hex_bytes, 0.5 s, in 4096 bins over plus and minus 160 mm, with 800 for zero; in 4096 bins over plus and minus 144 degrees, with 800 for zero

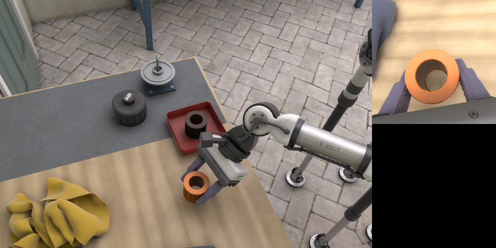R 38 721 352, -59 73 -35, -51 0 86, 57. Camera 1575, 2 80 60, 100 -3 0

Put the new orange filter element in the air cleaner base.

836D2F5DF79D80086F92B
